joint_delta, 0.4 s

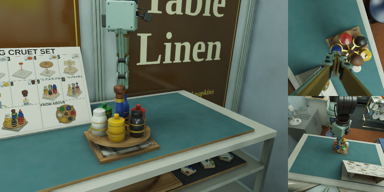R joints -13 37 93 0 50 -47, 827 176 192, 0 0 -100, -87 50 0, 0. Torso joints 160. Camera 174 451 381, 83 -45 -32, -47 -88 3

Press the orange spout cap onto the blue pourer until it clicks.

R499496500500505501527
